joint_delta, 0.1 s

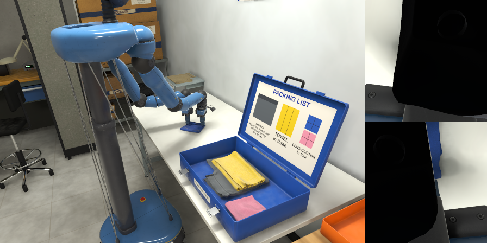R joints -21 30 58 1 -85 -104, 579 -19 28, 3 3 -100, 82 58 4, 2. L joints -19 15 80 -2 -94 -36, 512 72 30, 4 3 -100, -82 -57 -4, 3. Torso joints 737. Base. Camera -447 -1327 850, 49 76 -43, 82 -57 -7

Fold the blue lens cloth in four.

R497517467494503503499 L507508484508501494501 B500500500
